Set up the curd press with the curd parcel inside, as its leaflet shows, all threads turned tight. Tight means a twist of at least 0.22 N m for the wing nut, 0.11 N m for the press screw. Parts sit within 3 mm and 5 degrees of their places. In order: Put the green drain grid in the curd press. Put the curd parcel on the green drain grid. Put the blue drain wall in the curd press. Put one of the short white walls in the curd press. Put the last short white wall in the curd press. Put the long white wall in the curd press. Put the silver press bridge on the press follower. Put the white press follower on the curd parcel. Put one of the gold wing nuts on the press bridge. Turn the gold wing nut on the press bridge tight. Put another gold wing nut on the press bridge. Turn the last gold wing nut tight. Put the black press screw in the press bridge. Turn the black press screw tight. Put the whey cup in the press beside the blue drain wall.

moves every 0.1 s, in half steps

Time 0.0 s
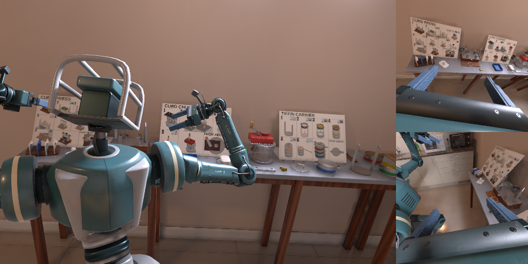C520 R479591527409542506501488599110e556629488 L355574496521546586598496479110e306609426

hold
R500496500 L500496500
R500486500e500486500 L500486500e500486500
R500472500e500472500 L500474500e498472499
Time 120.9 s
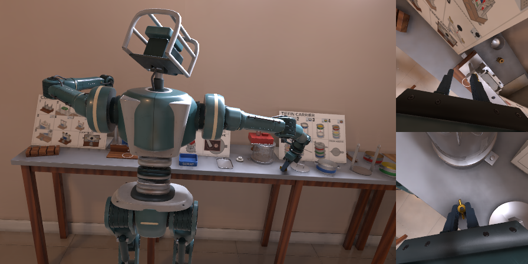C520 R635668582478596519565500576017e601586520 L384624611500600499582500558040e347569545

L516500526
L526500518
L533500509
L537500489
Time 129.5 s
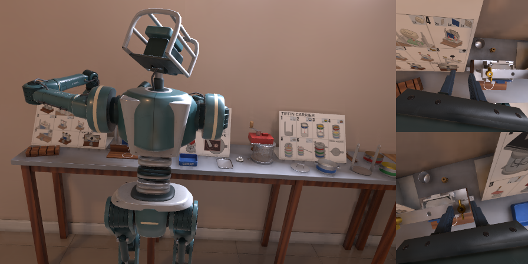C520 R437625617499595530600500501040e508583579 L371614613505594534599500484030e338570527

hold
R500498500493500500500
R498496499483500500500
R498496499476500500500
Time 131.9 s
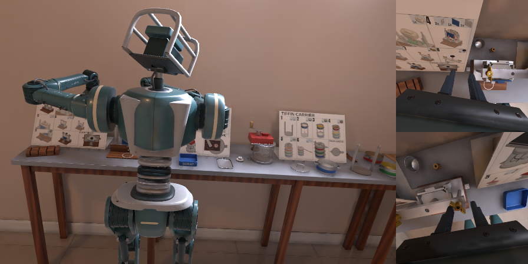C520 R440623618500600499600500501040e502579578 L371614613505594534599500484030e338570527

R514502539
R524500522
R534500507
R533500494
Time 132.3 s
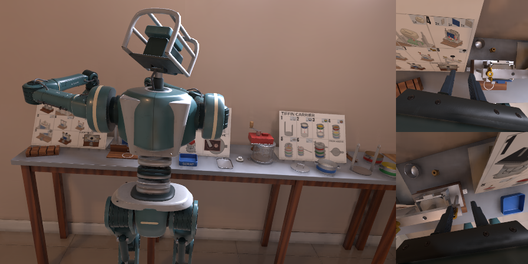C520 R445623622500600500600500500040e504578579 L371614613505594534599500484030e338570527

R527500482
R514500466
R503500453
R492500455
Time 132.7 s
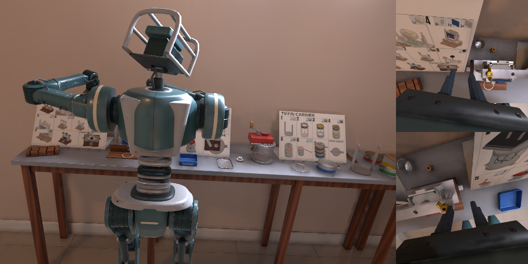C520 R447623614500600500600500500040e512581580 L371614613505594534599500484030e338570527

R482500470
R474500489
R467500499
R469500512
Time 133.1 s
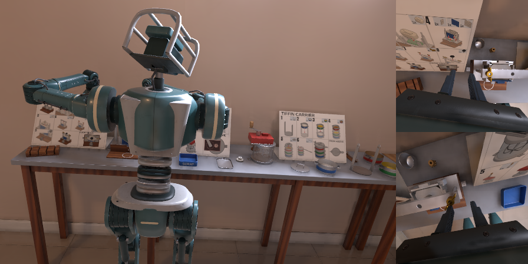C520 R442623612501600500600499500039e508581579 L371614613505594534599500484030e338570527

R478500528
R491502540
R502502546
R515500538
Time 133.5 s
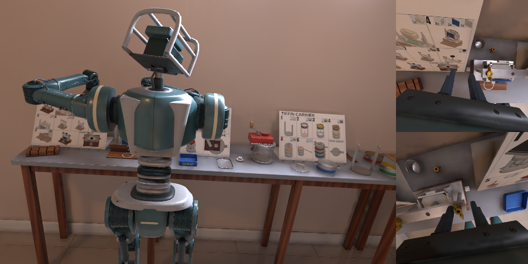C520 R440623620500600499600500501040e501578578 L371614613505594534599500484030e338570527

R527500521
R534500507
R532500496
R525500481
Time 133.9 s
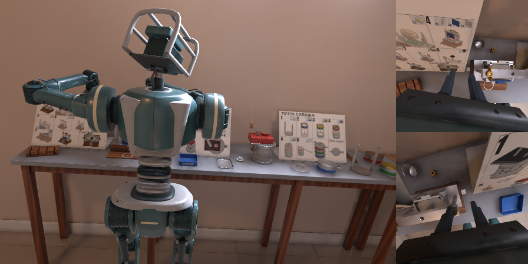C520 R446623621500600500600500500040e507579579 L371614613505594534599500484030e338570527

R515500462
R503500453
R494500459
R481500472
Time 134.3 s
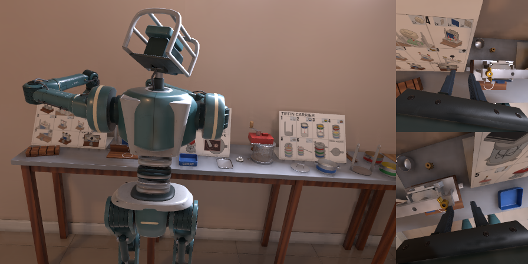C520 R446623613500600500600500500040e513581580 L371614613505594534599500484030e338570527

R469502488
R467502499
R471502509
R480500525
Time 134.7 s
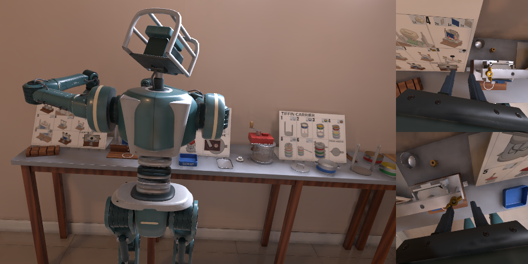C520 R440624613501600499600499500039e506580579 L371614613505594534599500484030e338570527

R490500545
R503500548
R513500536
R523500519
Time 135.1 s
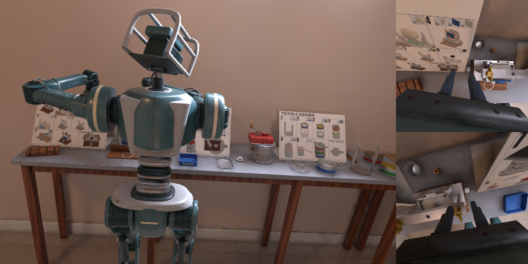C520 R441624621500600499600500501040e501578577 L371614613505594534599500484030e338570527

R534500507
R533502494
R527502482
R516500467
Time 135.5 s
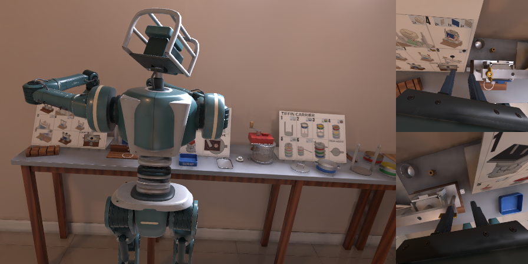C520 R447624619500600500600500500040e509579580 L371614613505594534599500484030e338570527

R505500452
R492498455
R480500469
R472500488
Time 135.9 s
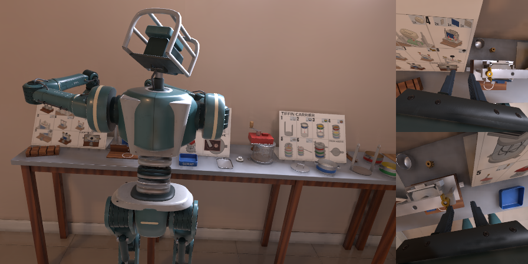C520 R445624612500600500600500500039e512581580 L371614613505594534599500484030e338570527

R468502500
R470502511
R479500527
R485502531500500500497
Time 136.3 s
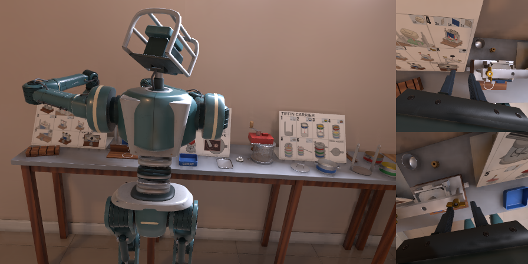C520 R440624615500600499600500501040e504579578 L371614613505594534599500484030e338570527

R483504520
R486508510502508501489
R493512503502524501500
R500512500501544498484
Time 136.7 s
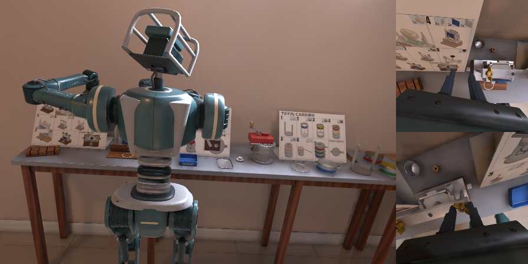C520 R437626617500600500599500487024e500579577 L371614613505594534599500484030e338570527

R500506500501566498500
R500500500500580500500
R500500500500584500500e501512498
R500500500500584500500
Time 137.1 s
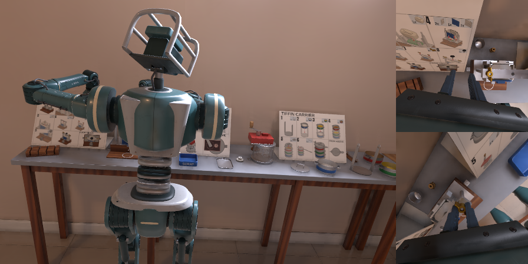C520 R437626617500600500575500433017e500581577 L371614613505594534599500484030e338570527

R500500500500584500500
R500500500500564500500
R500500500498534499500
hold
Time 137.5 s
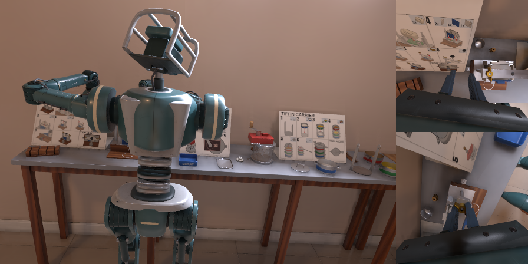C520 R437626617500600500546500411017e500582577 L371614613505594534599500484030e338570527

R500500500500504500500
hold
hold
R500500500500502500512
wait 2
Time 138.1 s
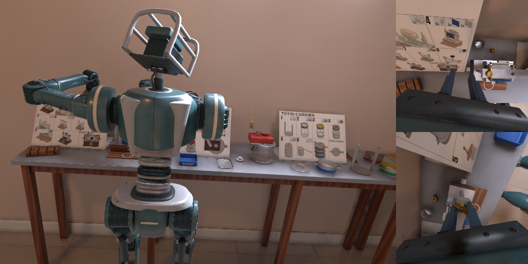C520 R437626617500600500546500411028e500582577 L371614613505594534599500484030e338570527

hold
R500496500
R500478500
R504460501
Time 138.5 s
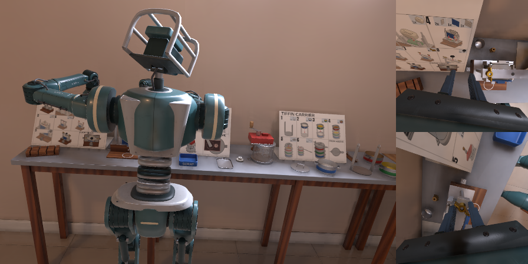C520 R437624617500600500545500411029e500580577 L371614613505594534599500484030e338570527

R523456495500488500500
R544462490500476500500e554480516
R559480486500470500500e573486518
R567500481498466499500e580508512
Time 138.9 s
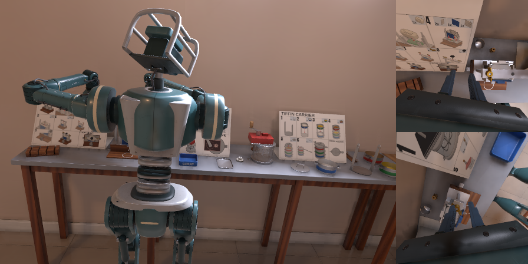C520 R446616615500600500558500419029e511576580 L371614613505594534599500484030e338570527

R558516484498464499500e563520508
R541528487500464500500e549520503
R523536492500468500500
R510534497498478499500
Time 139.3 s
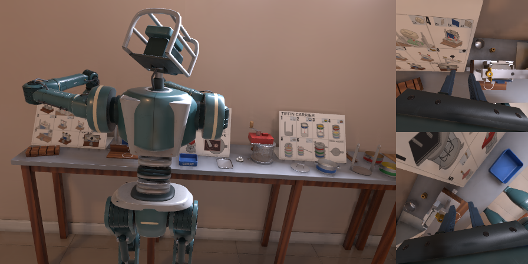C520 R455621612500600501578500437029e522581581 L371613613505594534599500484030e338570527

R503522500498488499500
hold
hold
R500500500
hold
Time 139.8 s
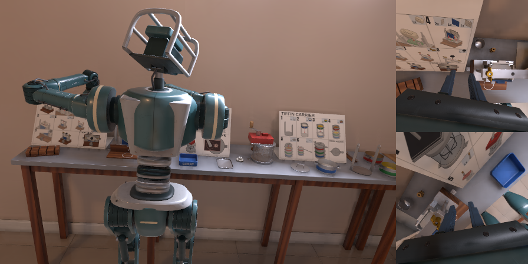C520 R456624612501600500581499441029e522582581 L371614613505594534599500484030e338570527

B500498500
B500494500
B500490500
B500486500
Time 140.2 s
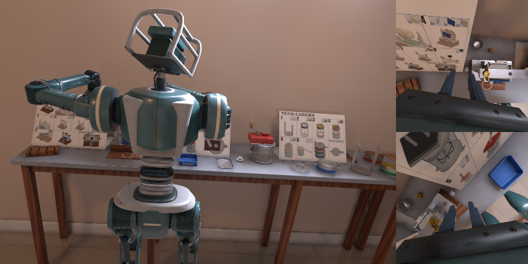C520 R459624612501600500581499441029e525582581 L374614613505594534599500484030e340570527

B500483500
B500479500
B500475501
B500472501
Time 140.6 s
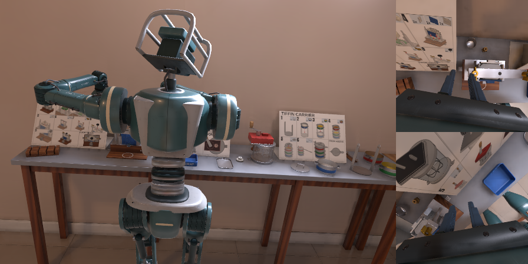C520 R469624612501600500581499441029e534582581 L384614613505594534599500484030e349570527

B501470500
B501468500
B500466501
B500465501
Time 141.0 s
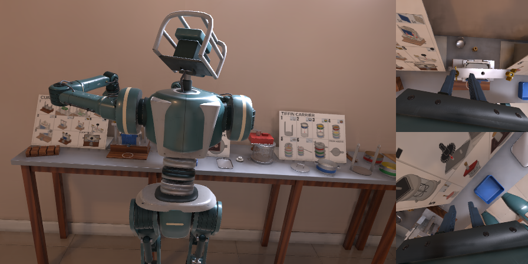C520 R483624613501600500581499441029e548582582 L399614614505594534599500484030e364570527

B500464500
B500463500
B500463500
B501463501
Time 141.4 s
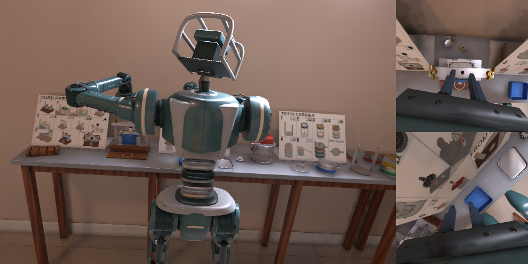C520 R500624613501600500581500441029e564582582 L415614614505594534599500484030e380570528

B501464501
B500466500
B500468500
B500469501
